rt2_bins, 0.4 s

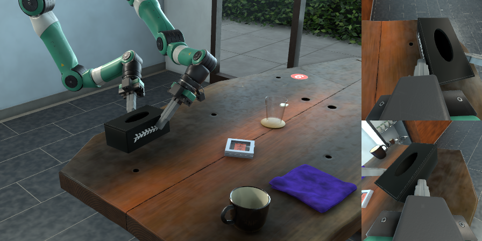R 400 -27 94, 76 -36 -54, -60 -70 -38, 0. L 515 22 101, 3 -68 -73, -96 -22 16, 0. Base. Camera 1594 -504 671, -79 44 -42, 49 87 0

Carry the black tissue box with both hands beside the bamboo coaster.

0 128 128 128 128 128 128 255 128 128 128 128 128 128 254 101 217 126
